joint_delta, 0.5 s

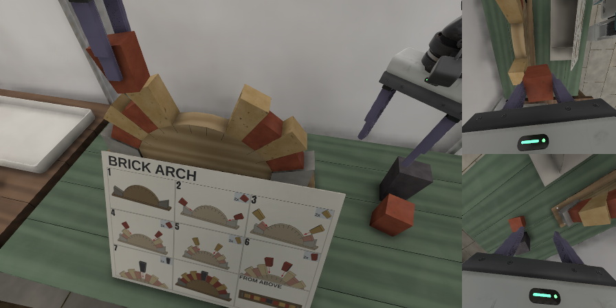R joints 116 58 -111 103 -77 89 -85, 455 -306 1043, 2 -1 -100, 79 62 1, 80. L joints 115 28 -96 67 -72 105 -56, 539 198 1168, -1 2 -100, -99 11 1, 57. Torso joints 403. Base. Head 0 49. Camera 148 0 1369, 66 0 -75, 0 -100 0

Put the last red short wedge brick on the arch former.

R424654464561404437262500 L404359496311465425390490 B500500500 E500500
